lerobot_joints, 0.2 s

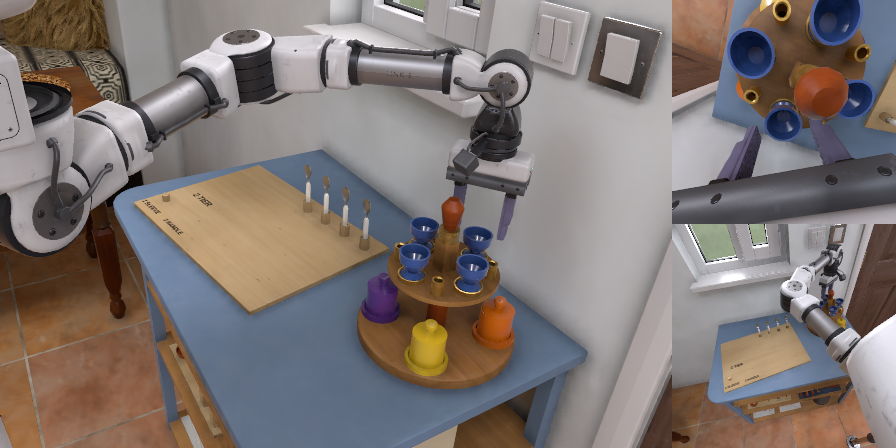R joints -19 100 89 80 -99 -92 -84, 788 -220 189, 0 0 -100, -37 93 0, 57. Torso joints 609. Base. Camera 96 -630 644, 59 62 -51, 73 -68 3
{"j1.pos": -18.8, "j2.pos": 99.7, "j3.pos": 89.2, "j4.pos": 80.4, "j5.pos": -99.2, "j6.pos": -92.3, "j7.pos": -83.8, "grip.pos": 52, "t1.pos": 609.4, "forward.pos": 0.0, "left.pos": 0.0, "turn_left.pos": 0.0}

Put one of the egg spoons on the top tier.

{"j1.pos": -20.7, "j2.pos": 102.7, "j3.pos": 87.7, "j4.pos": 80.0, "j5.pos": -101.9, "j6.pos": -94.3, "j7.pos": -89.9, "grip.pos": 20, "t1.pos": 610.1, "forward.pos": -0.1, "left.pos": 0.2, "turn_left.pos": 0.0}
